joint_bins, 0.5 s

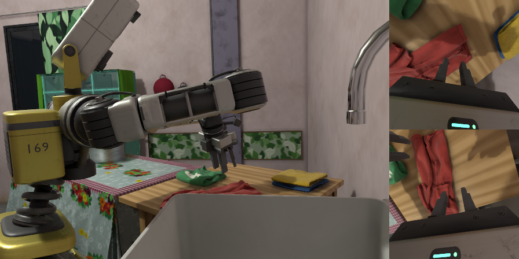R joints 103 36 -104 110 -96 68 77, 458 -84 151, 27 15 -95, 0 -99 -15, 33. L joints 79 11 -74 58 72 -80 -88, 602 37 111, 21 -17 -96, 70 -66 27, 28. Torso joints 307. Base. Camera -169 -877 400, 56 82 -12, 82 -56 -5

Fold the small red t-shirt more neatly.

131 124 126 131 122 134 134 78 129 157 120 183 128 109 88 64 128 128 128 128
